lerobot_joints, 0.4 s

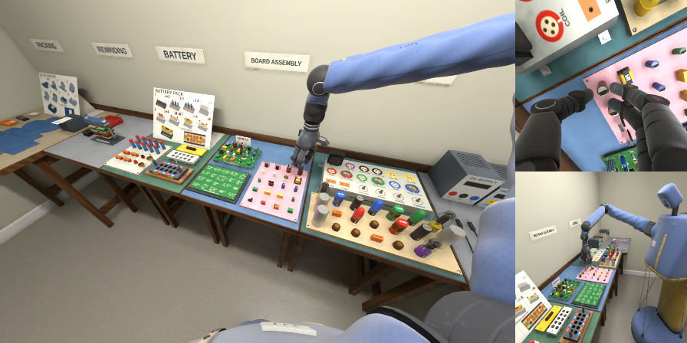R joints 121 44 -127 111 -69 15 30, 718 -301 905, -1 0 -100, -55 84 0, 25, tips 0 -24 176, 15 23 178, -15 23 178. Torso joints 604. Base. Head -7 43. Camera 138 -16 1424, 72 -9 -68, -12 -99 0
{"j1.pos": 120.8, "j2.pos": 43.8, "j3.pos": -127.4, "j4.pos": 111.4, "j5.pos": -68.7, "j6.pos": 14.7, "j7.pos": 29.9, "grip.pos": 16, "thumb_x.pos": 0.0, "thumb_y.pos": -24.3, "thumb_z.pos": 176.4, "index_x.pos": 15.2, "index_y.pos": 23.3, "index_z.pos": 178.2, "middle_x.pos": -15.2, "middle_y.pos": 23.3, "middle_z.pos": 178.2, "t1.pos": 603.6, "forward.pos": 0.0, "left.pos": 0.0, "turn_left.pos": 0.0, "pan.pos": -7.1, "tilt.pos": 43.0}

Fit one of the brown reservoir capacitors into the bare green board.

{"j1.pos": 120.0, "j2.pos": 44.2, "j3.pos": -126.6, "j4.pos": 111.3, "j5.pos": -69.1, "j6.pos": 14.2, "j7.pos": 29.8, "grip.pos": 17, "thumb_x.pos": 0.0, "thumb_y.pos": -24.6, "thumb_z.pos": 176.5, "index_x.pos": 15.2, "index_y.pos": 23.7, "index_z.pos": 178.3, "middle_x.pos": -15.2, "middle_y.pos": 23.7, "middle_z.pos": 178.3, "t1.pos": 602.6, "forward.pos": 0.0, "left.pos": 0.0, "turn_left.pos": 0.0, "pan.pos": -7.0, "tilt.pos": 43.0}
